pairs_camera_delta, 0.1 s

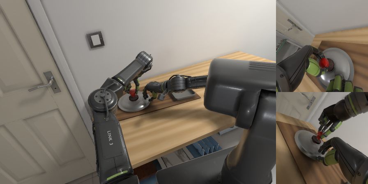R 58 35 834, -18 63 76, -75 -59 31, 11, tips 15 34 125, 24 60 126, 6 60 126, -10 40 66, -21 39 60. L -32 -5 833, 14 82 55, 89 13 -43, 32, tips 15 -22 124, 24 -69 126, 6 -69 125, -10 -41 57, -21 -39 52. Base. Camera 531, -14 -83 -55

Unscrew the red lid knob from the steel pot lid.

R: position x=+1 y=+7 z=+5 rotation rx=-0.2 ry=+0.3 rz=-0.3 grip=+14 thumb thumb_x=+0 thumb_y=-14 thumb_z=+2 index index_x=-1 index_y=+0 index_z=+0 middle middle_x=+0 middle_y=+0 middle_z=+0 ring ring_x=+0 ring_y=+0 ring_z=+0 little little_x=+0 little_y=+0 little_z=+0 | L: position x=+0 y=-4 z=-3 rotation rx=+0.0 ry=+0.2 rz=+0.1 grip=-15 thumb thumb_x=+2 thumb_y=-18 thumb_z=-4 index index_x=-1 index_y=+9 index_z=-2 middle middle_x=+0 middle_y=+8 middle_z=-2 ring ring_x=+0 ring_y=-1 ring_z=-1 little little_x=+0 little_y=-1 little_z=-1 | base forward=+0 left=+0 turn_left=+0.0
